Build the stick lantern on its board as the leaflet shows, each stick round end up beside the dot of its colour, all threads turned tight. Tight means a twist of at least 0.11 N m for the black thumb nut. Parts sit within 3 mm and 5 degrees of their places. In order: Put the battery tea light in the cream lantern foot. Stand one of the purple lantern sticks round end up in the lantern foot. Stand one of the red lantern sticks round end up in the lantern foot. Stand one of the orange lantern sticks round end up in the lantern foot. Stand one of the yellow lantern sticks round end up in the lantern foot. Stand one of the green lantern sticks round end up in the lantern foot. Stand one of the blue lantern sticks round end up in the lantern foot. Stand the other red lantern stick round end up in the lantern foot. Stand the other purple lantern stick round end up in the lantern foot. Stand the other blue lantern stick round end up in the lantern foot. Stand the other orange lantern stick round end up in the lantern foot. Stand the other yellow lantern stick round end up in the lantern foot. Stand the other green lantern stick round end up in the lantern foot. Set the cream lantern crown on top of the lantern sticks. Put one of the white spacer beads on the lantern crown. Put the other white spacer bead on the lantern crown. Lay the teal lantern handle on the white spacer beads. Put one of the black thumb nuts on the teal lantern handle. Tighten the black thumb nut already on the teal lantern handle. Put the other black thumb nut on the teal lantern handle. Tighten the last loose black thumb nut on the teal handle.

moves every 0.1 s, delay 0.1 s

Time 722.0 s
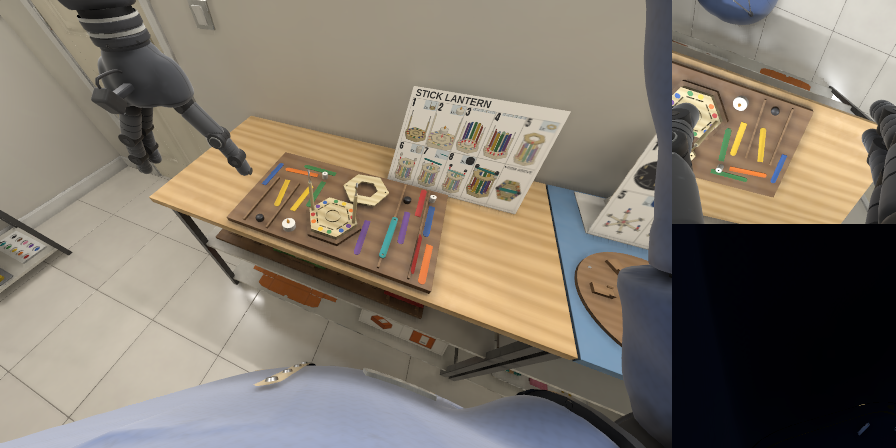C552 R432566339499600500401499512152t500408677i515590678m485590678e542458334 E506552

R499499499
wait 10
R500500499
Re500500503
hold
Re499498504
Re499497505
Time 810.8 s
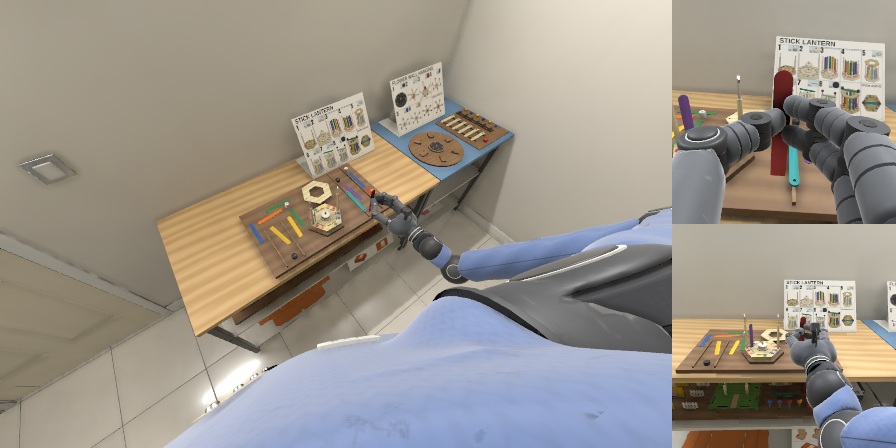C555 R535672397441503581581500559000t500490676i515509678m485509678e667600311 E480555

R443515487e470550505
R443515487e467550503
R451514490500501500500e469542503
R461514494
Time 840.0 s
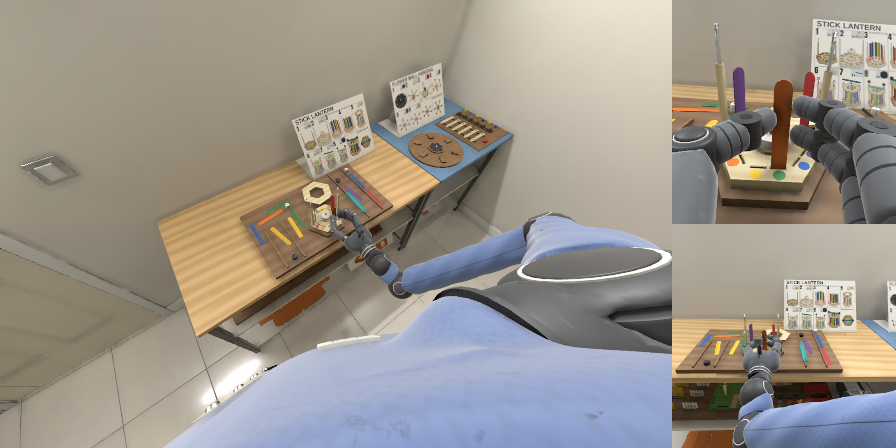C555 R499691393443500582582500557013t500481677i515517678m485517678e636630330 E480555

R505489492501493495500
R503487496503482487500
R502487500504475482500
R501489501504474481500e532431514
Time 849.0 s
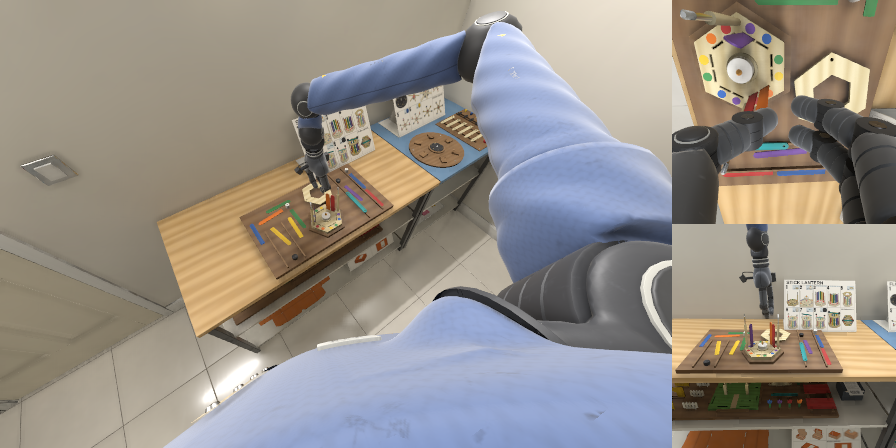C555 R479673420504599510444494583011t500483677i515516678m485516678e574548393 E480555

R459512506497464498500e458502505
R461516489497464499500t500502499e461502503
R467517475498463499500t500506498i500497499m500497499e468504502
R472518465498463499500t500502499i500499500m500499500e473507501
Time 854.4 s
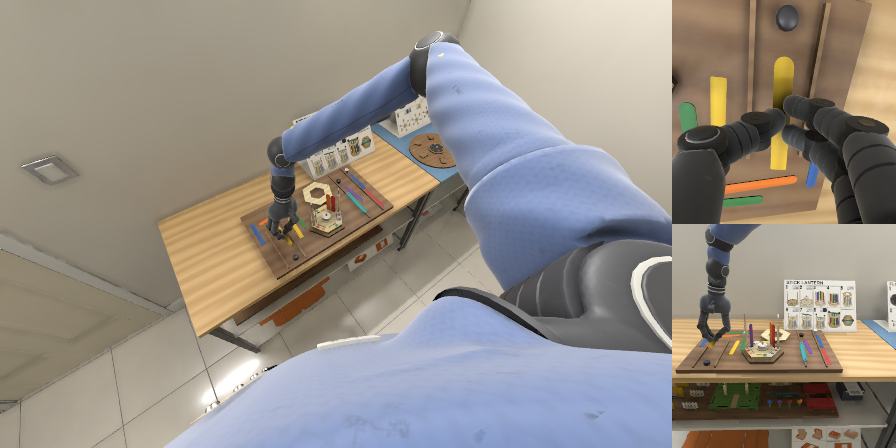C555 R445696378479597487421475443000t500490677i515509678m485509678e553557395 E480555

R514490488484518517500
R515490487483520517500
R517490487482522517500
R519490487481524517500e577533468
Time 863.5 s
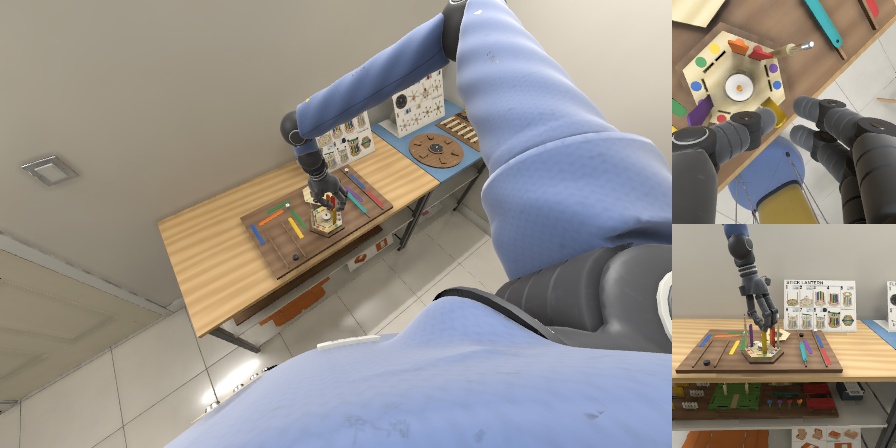C555 R495680398527596508595475482013t500481677i515517678m485517678e563539394 E480555

hold
hold
hold
hold
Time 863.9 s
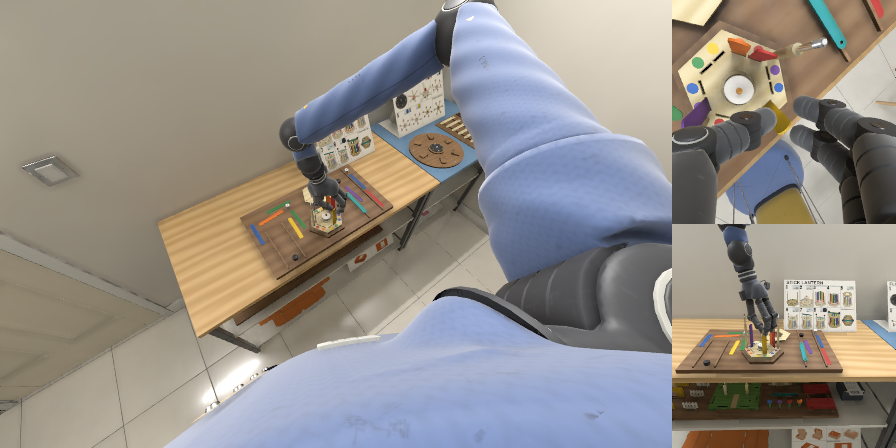C555 R495683398527596509595475482013t500481677i515517678m485517678e561541394 E480555

Rt500506500i500495500m500495500
R500499499
Rt500506500i500495500m500494500
Rt500506500i500495500m500494500
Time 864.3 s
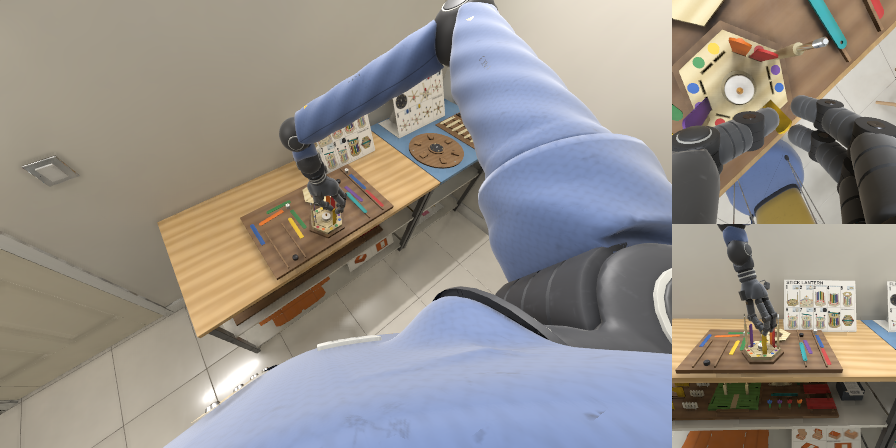C555 R495683398527596509595475482006t500485677i515514678m485514678e561541394 E480555

R499497498t500505500i500495500m500494500
R499490498i500495500
R499480500t500503499i500498499m500497499e504486499
R496464505t500507497i500496498m500495498e504477498
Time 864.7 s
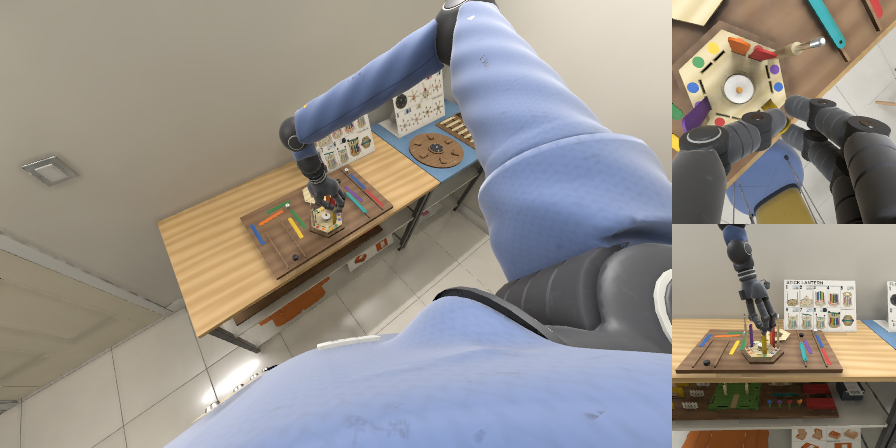C555 R495681398527596509595475482000t500491677i515509678m485508679e561540394 E480555

R490455511t500511495i500493497m500492496e499470497
R480466525t500511495i500493497m500491496e479465496
R474486535i500493497m500490495e468480498
R475509532m500490496e473506502
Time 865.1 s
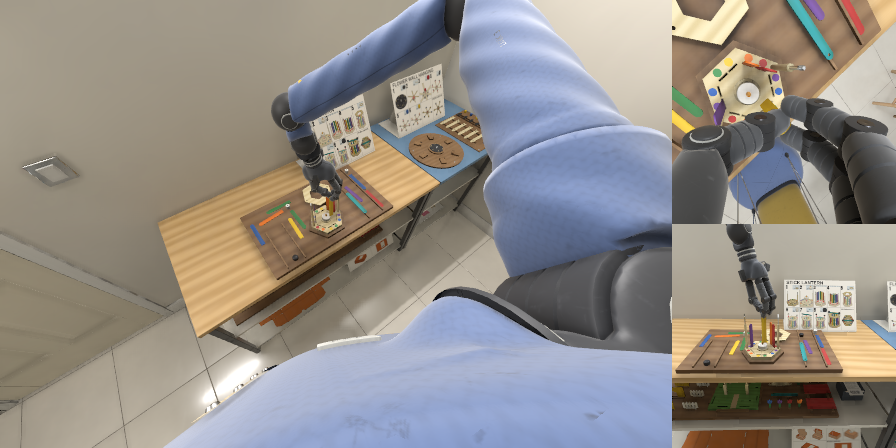C555 R490666404526596509595475482000t500494676i515506677m485507678e558527393 E480555

R483525522e480521504
R491525512e487521503
R496516506e492513501
R498507501
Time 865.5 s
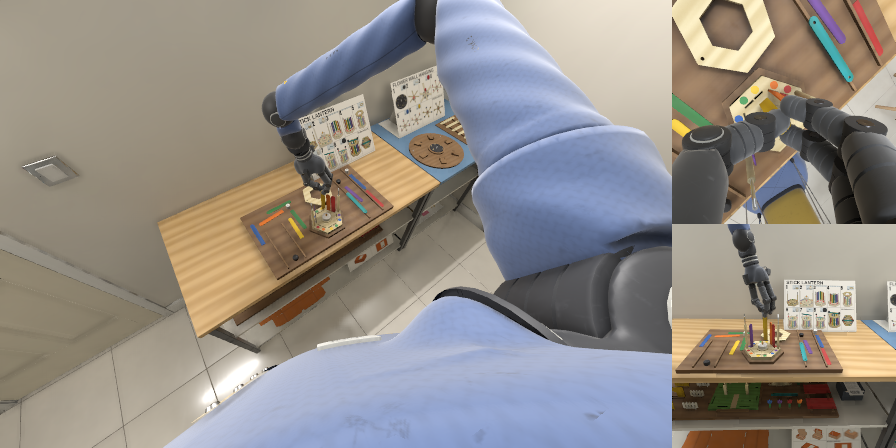C555 R483674415527596508595474482000t500494676i515506677m485507678e548531394 E480555

hold
hold
hold
R500499499500499500500
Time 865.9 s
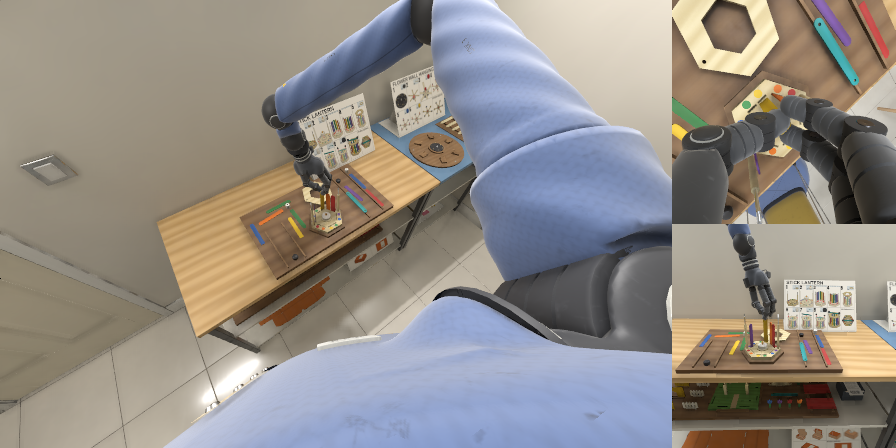C555 R482675416527596509595475482000t500494676i515506677m485507678e547531394 E480555

R498499501499497500500
R496499502498495499500
R497501501499496499500
R498503500
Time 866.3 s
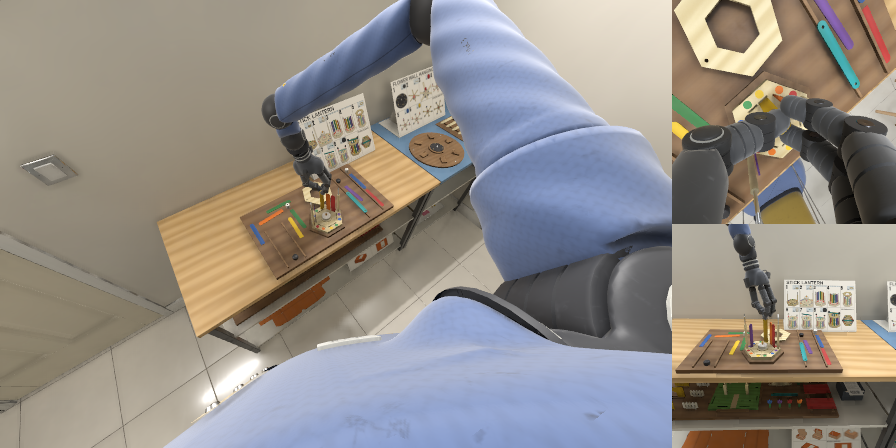C555 R481675416527596508596474487000t500494676i515506677m485507678e546531394 E480555

R500504499
R500504499
R500505499
R499505498
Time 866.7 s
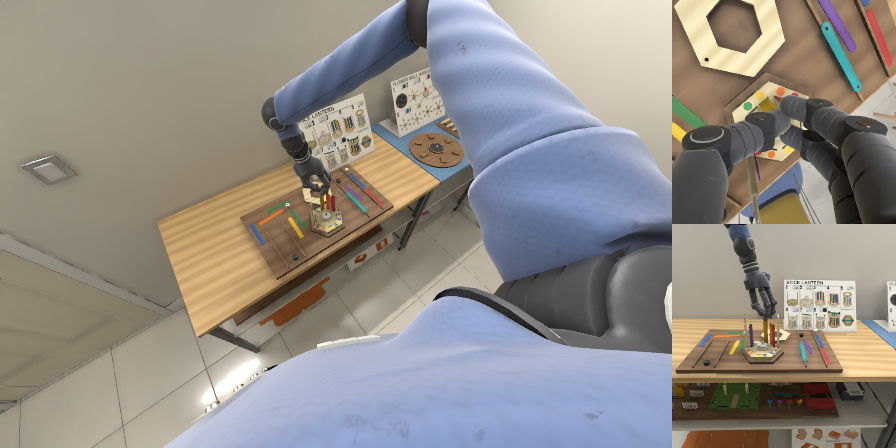C555 R481677417527596509596474488000t500494676i515506677m485507678e545533394 E480555

R499504498
R499504498
R499504498
R500504498
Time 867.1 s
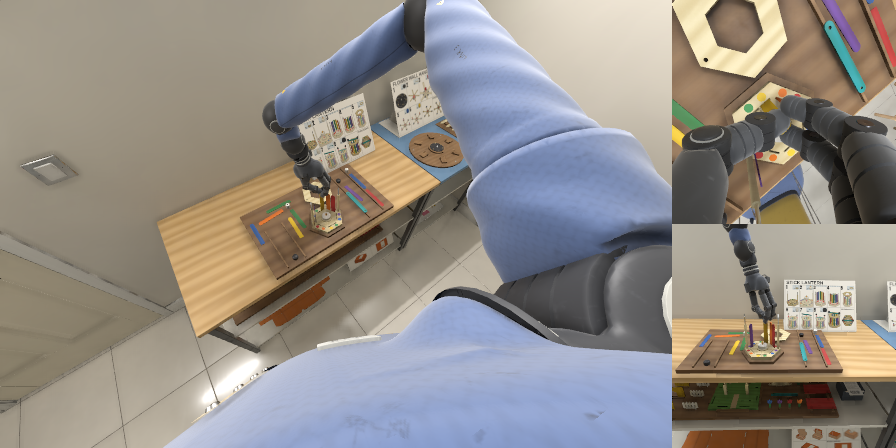C555 R481680417527596509596474488000t500494676i515506677m485507678e545534394 E480555

R500503499
hold
hold
hold
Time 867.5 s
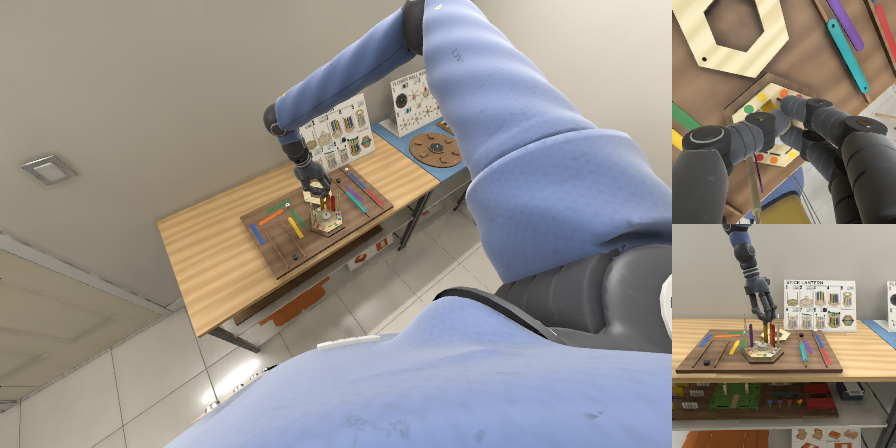C555 R481682417527596509596474488000t500494676i515506677m485507678e544536394 E480555

hold
hold
R500498498
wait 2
R499498499
hold
Rt500506497i500495498m500492496
Rt500502499i500498499m500497499
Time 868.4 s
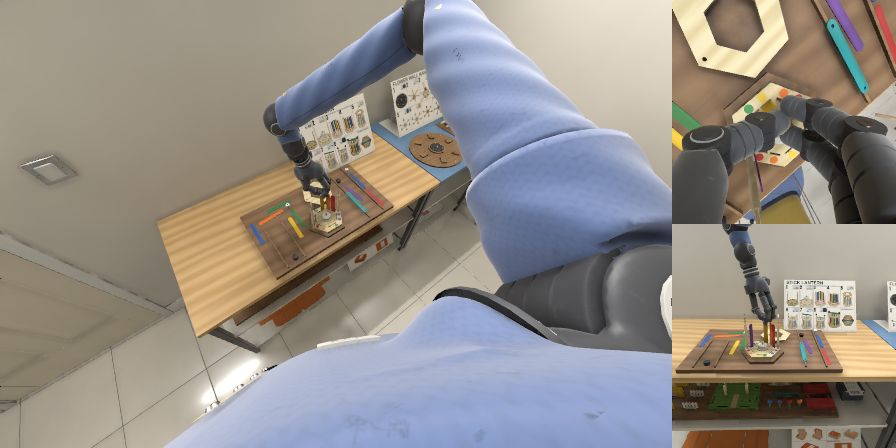C555 R481681417527596509596474488000t500494676i515506677m485507678e544536394 E480555

Rt500499500i500501500m500501500
Rt500498500i500502500m500502500
Rt500497500i500504500m500504500
Rt500496500i500505500m500504500
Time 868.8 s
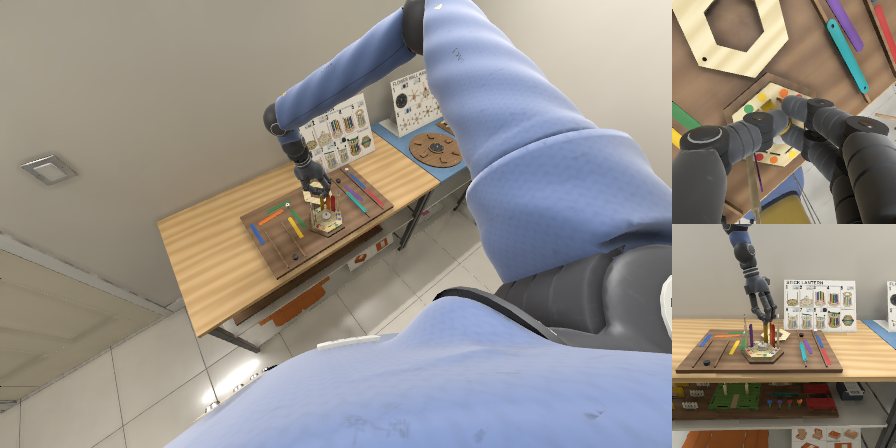C555 R481681417527596509596474488000t500492676i515507677m485508678e544536394 E480555

Rt500490500i500507501m500508500
Rt500492500i500506501
Rm500504500
Ri500503501
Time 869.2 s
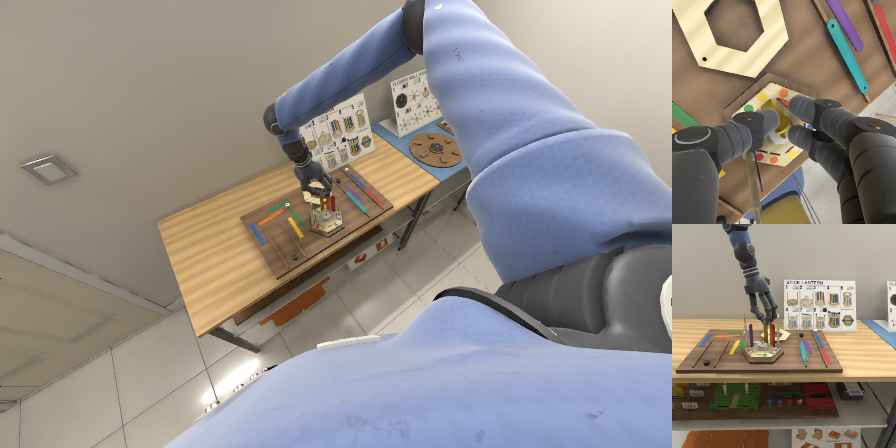C555 R481681417527596509596474488009t500483676i515514678m485516678e544536394 E480555

R500497499
R500491499
R498483498500501500500
R490474494502509502500
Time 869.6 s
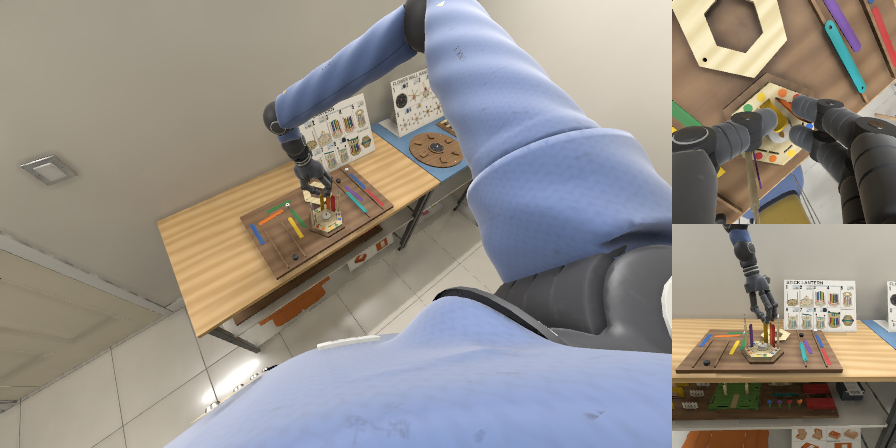C555 R481679417527596509596474488011t500483676i515516678m485516678e545535394 E480555

R482470489504519504500
R477475487506530505500
R473484486508538507500e498506501
R472492486508541507500e496509501
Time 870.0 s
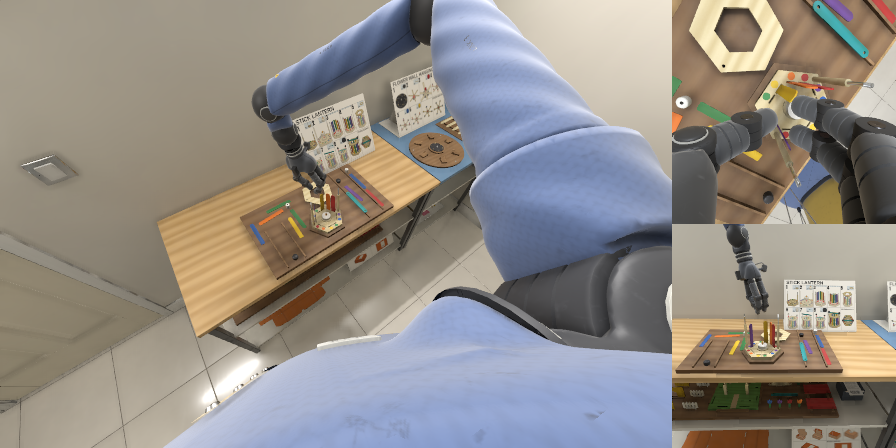C555 R473668413523597507587483454011t500482676i515516678m485516678e546531394 E480555

R472497486507542507500t500503501i500496500m500496500e494511501
R476506487506542507500t500501500i500498499m500498499e493509501
R480514489506542507500i500497500m500497500e494512501
R484523490505542507500t500502499i500498499m500498499
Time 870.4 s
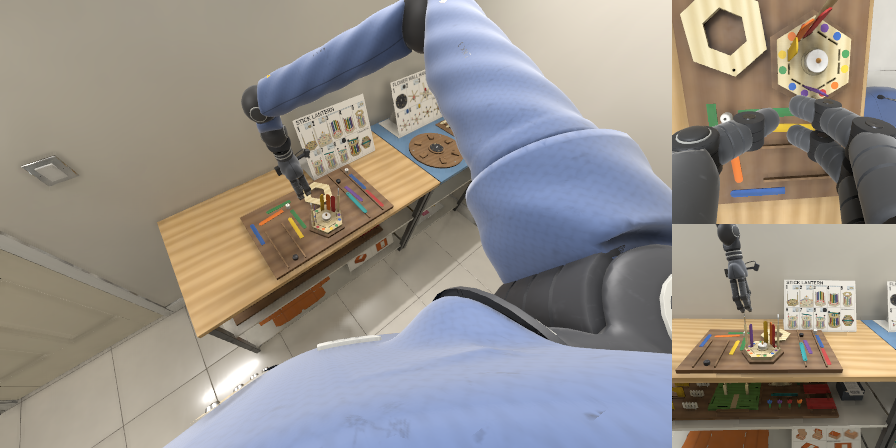C555 R462670407516599504543497410007t500484676i515514678m485514678e544535394 E480555

R489528492504542507500t500507498i500495499m500495499
R492529496503543507500t500501500i500499500m500499500
R495531497503544506500t500503499i500497499m500497499e512539501
R496531496502543506500t500498501i500501501m500501501e512537500
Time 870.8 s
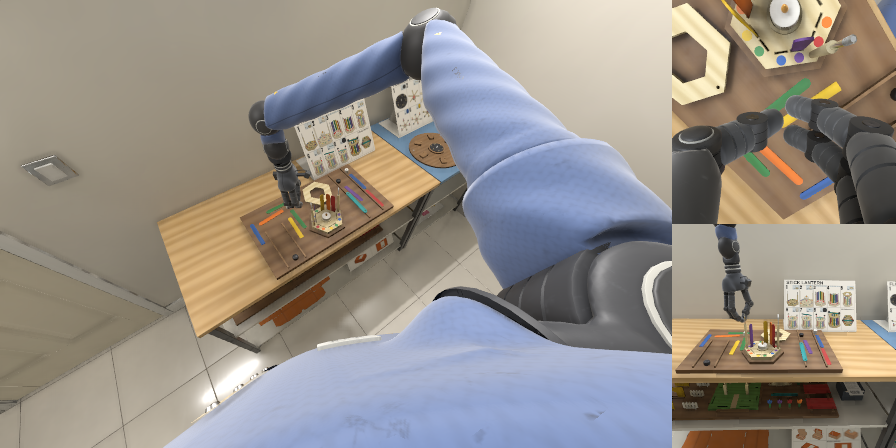C555 R457682405509600501479503402001t500487675i515511677m485511677e546548395 E480555

R497530496501542506500t500503499i500497499m500498499e517538498
R499530498500539505500t500507497i500495498m500495498e516537497
R500530499500533504500t500499501i500502500m500501500e513535496
R499527498500520502500m500503501e505527497
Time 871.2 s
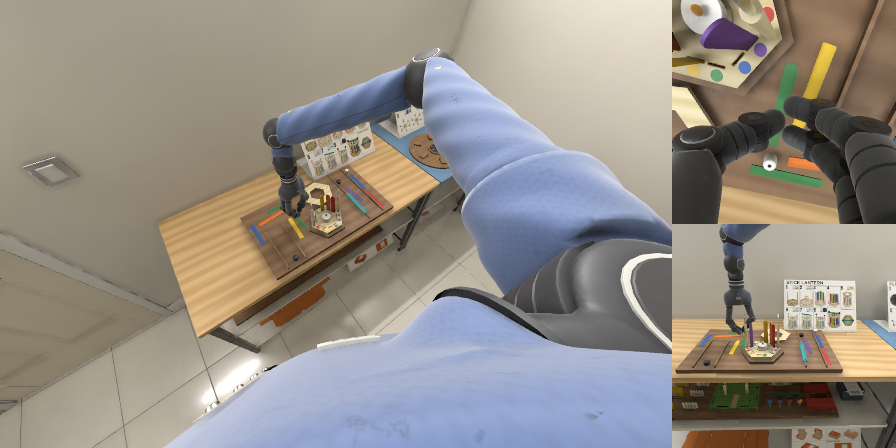C555 R456697404502600498426500432000t500491674i515508676m485508676e552564394 E480555

R499521499501508501500i500504502m500504502
R500513498i500502501
hold
hold
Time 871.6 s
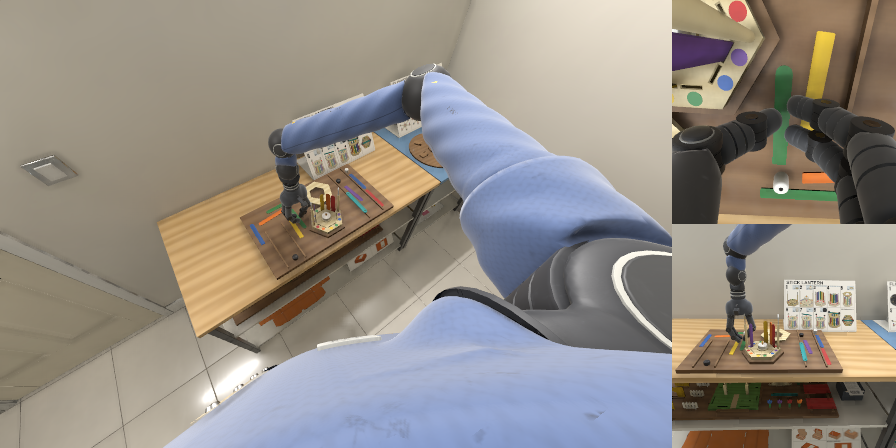C555 R456705404500600499418499442003t500487676i515512678m485512678e552571393 E480555

hold
R499500499
R499502499
R499503499
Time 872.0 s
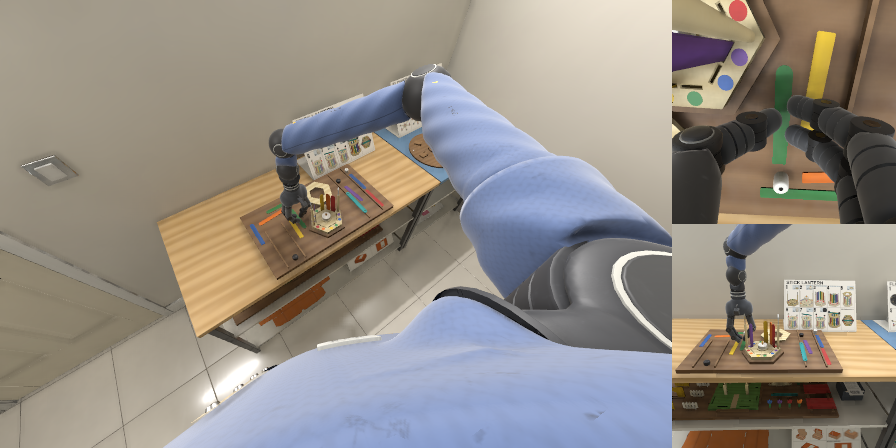C555 R456705404500600499418499442003t500487676i515512678m485512678e553571393 E480555

R499503499
R499504499
R500505498
R500505498
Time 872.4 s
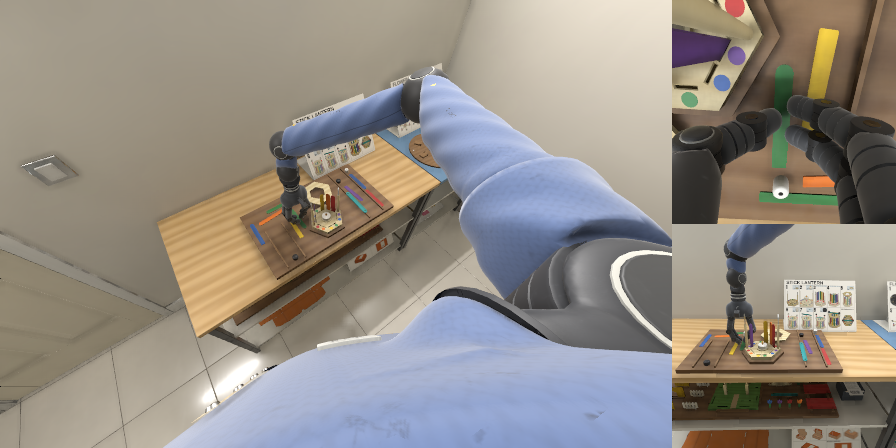C555 R456707405500600499418499442003t500487676i515512678m485512678e552573393 E480555

R499504498
R499504499
R500504499
R500504499
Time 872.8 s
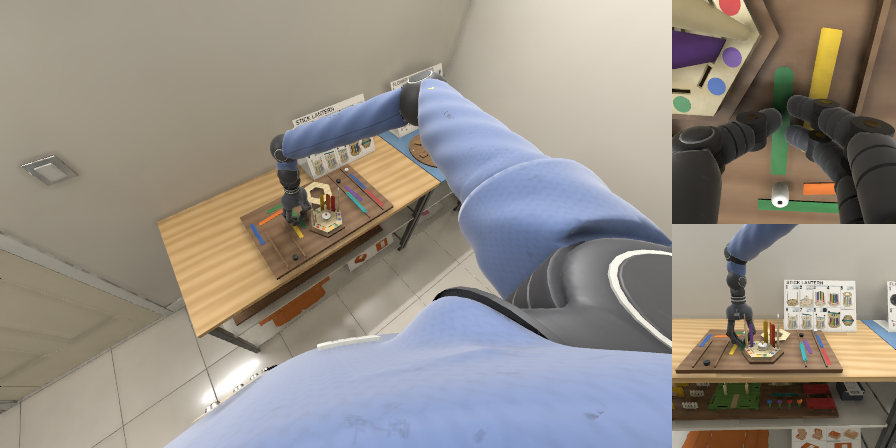C555 R456710404500600499418499442003t500487676i515512678m485512678e552574393 E480555

R500499499
hold
R499499499
hold
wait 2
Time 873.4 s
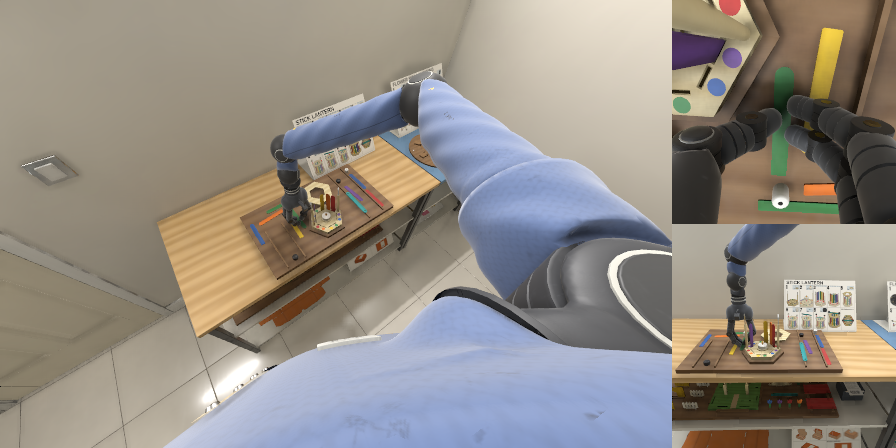C555 R456710404500600499418499442003t500486676i515512678m485512678e552575393 E480555

Rt500504500i500495500m500495500
hold
Rt500505500
Rt500502499i500499499
Rt500504498i500497498m500496498
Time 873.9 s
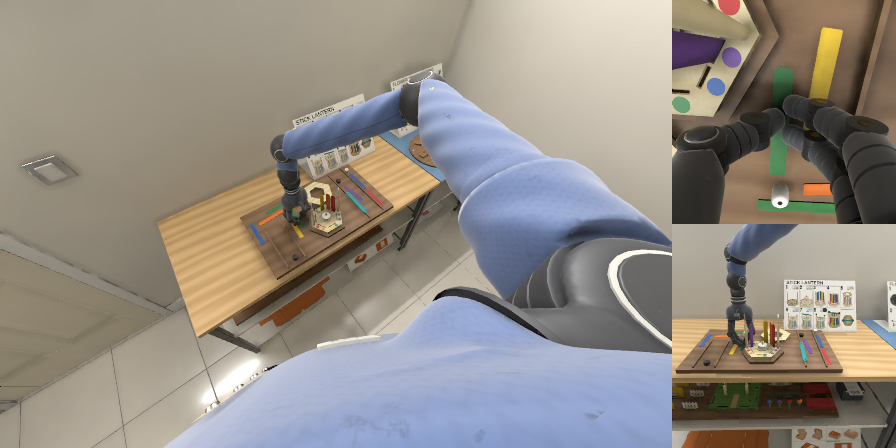C555 R456710404500600499418499442000t500490677i515508678m485508678e552575393 E480555

Rt500507496i500495497m500494497
R500498499i500494498
R500495499
R499491499
R499486499
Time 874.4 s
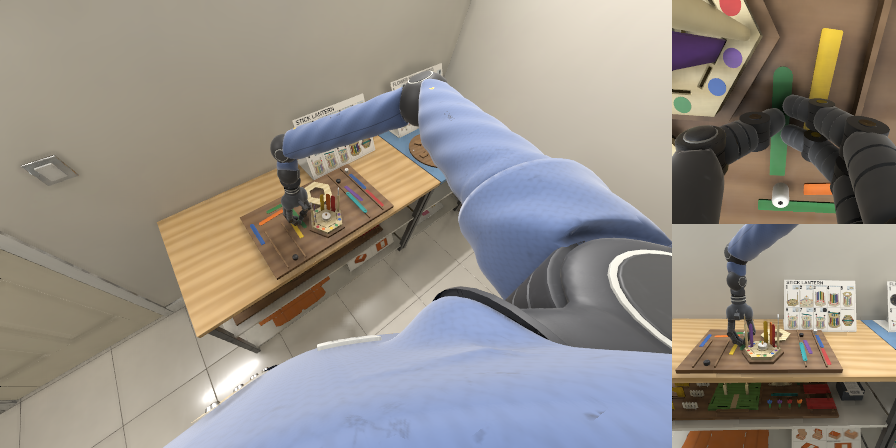C555 R456709404500600499418499442000t500489676i515508678m485508678e552574393 E480555

R500485498
R500490498
hold
hold
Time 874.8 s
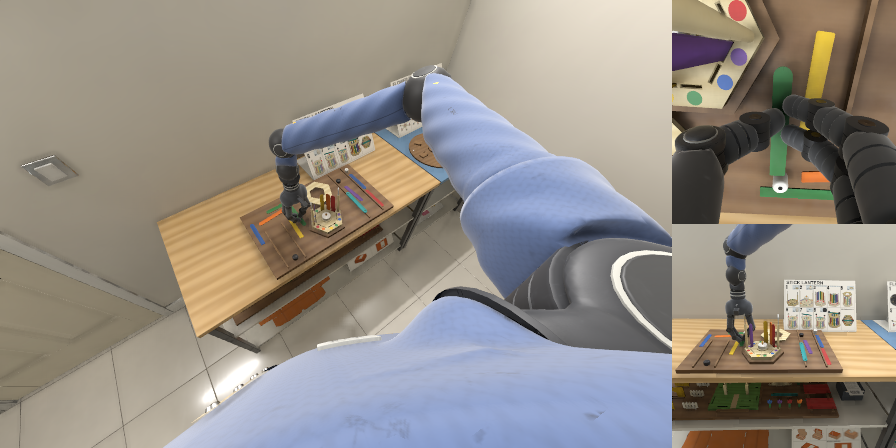C555 R456704404500600499418499442000t500489676i515508678m485508678e553572393 E480555

hold
hold
R500489499500501501500
R500479499499502503500e513490501
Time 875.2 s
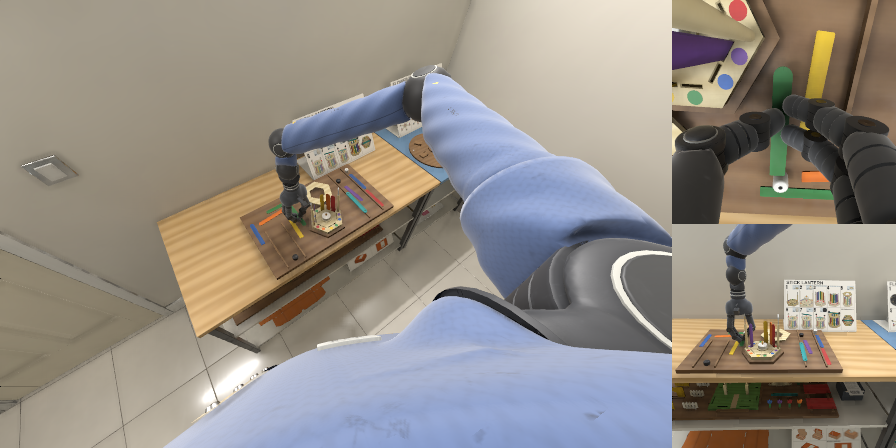C555 R456704404500600499418499442000t500489676i515508678m485508678e553572393 E480555

R502469499495508510500e533484501
R503462499492515517500e560491496
R506461499489519521500e576504489
R506464499487521522500
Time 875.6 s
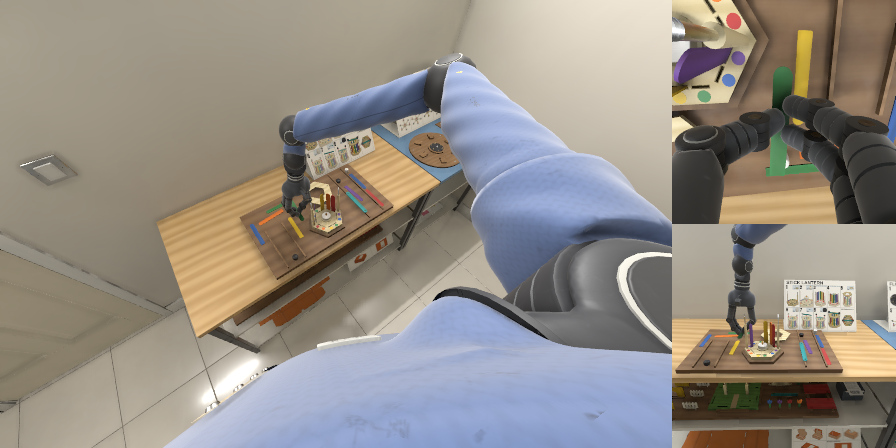C555 R457692404486599494413485453000t500489676i515508678m485508678e569566393 E480555

R506467498486523523500
R506466497484525524500
R509465495483527524500
R512464494482528524500e575524459
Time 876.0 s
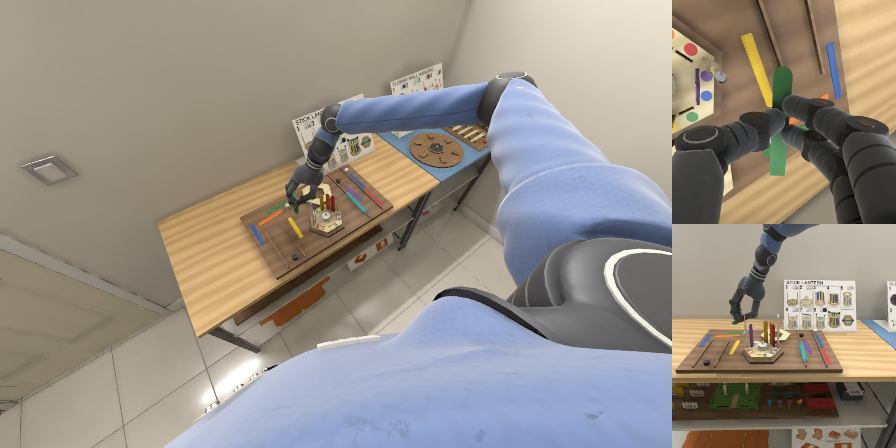C555 R458677404451586486414450490000t500489676i515508678m485508678e600573383 E480555

R515465492481529525500e572523454
R519468490480529525500e570522449
R523473488480529524500e564520447
R525480485481528522500
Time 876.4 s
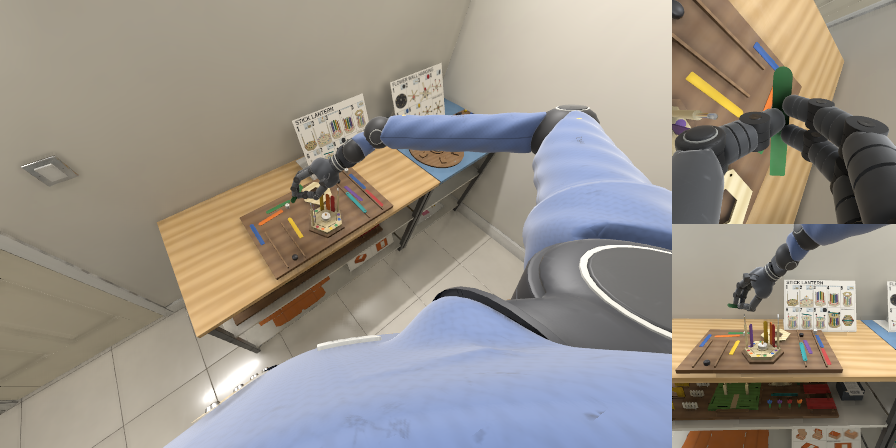C555 R464662401421561494442429539000t500489676i515508678m485508678e630582365 E480555

R527488484483526521500
R527496484484525520500
R527502484485524519500
R526507484486523519500
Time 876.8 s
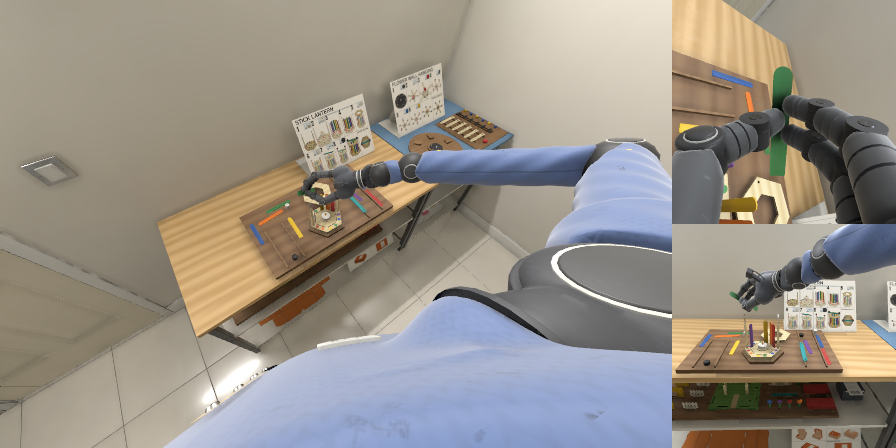C555 R475655396408537516486433573000t500489676i515508678m485508678e650587345 E480555

R524511485486523519500
R523514485487522518500e510521475
R522518487488523518500e503528479
R519522489488524519500e495539481
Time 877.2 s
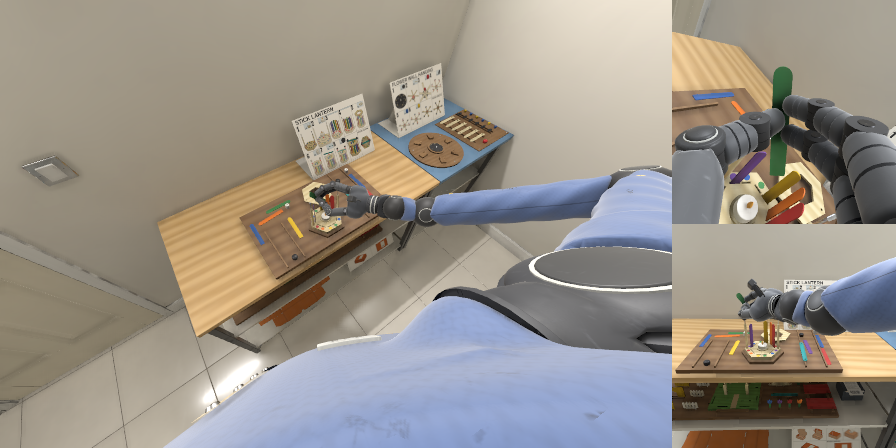C555 R486659391410519540527452583000t500489676i515508678m485508678e658594332 E480555

R516526490488524519500
R512531492489525521500
R508536494490527521500
R504539497493523517500
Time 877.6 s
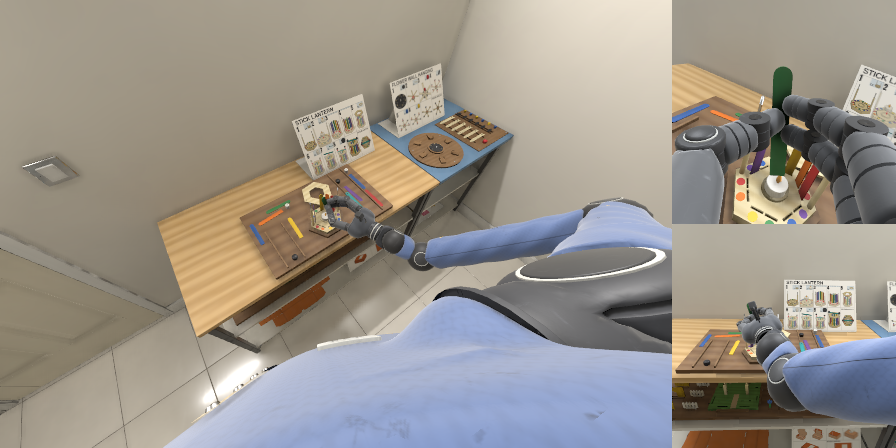C555 R494670389425505566564480574000t500489676i515508678m485508678e653614324 E480555

R500539499495517513500e465558481
R498530501498510508500
R497521502499505503500
R498511501
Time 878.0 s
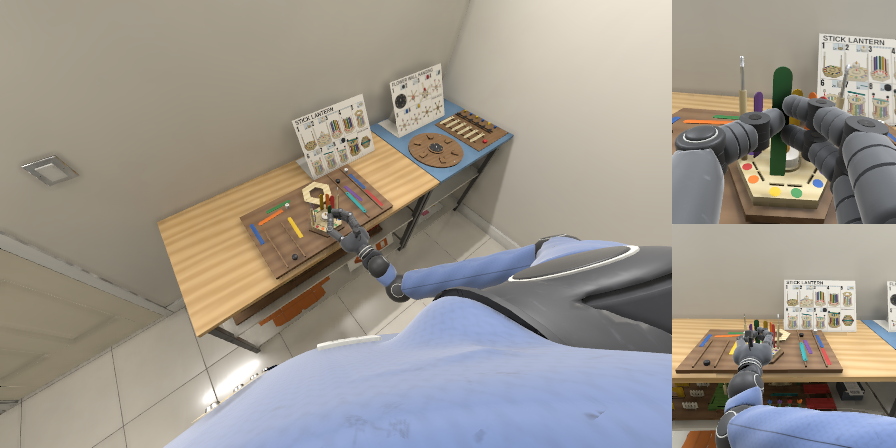C555 R495685389443498582582500557000t500489676i515508678m485508678e640637317 E480555

hold
hold
hold
R499500499
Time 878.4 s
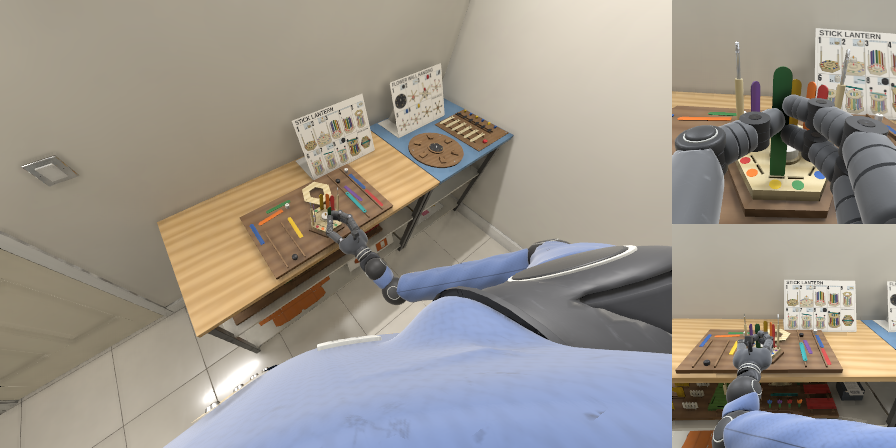C555 R495688390444498583583501556000t500489676i515508678m485508678e638640316 E480555

R498500500
R497501501501501500500
R498503500
R499504499
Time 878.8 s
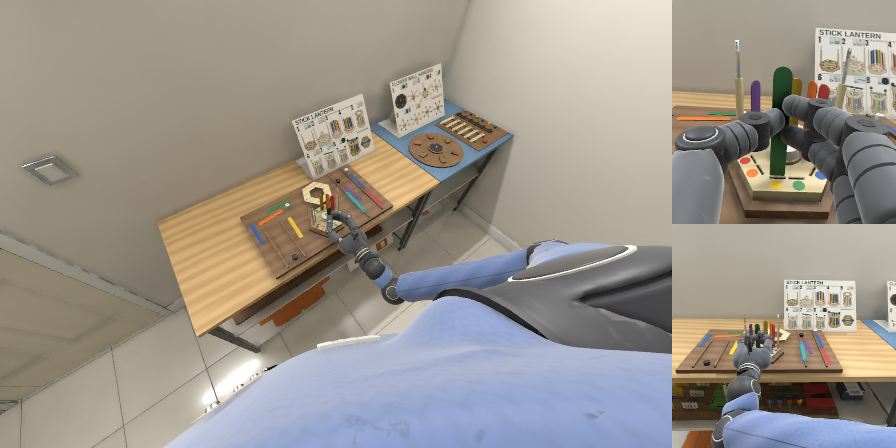C555 R495689390445498583583500555000t500489676i515508678m485508678e637641316 E480555

R500504499
R500504499
R499504498
R499504498
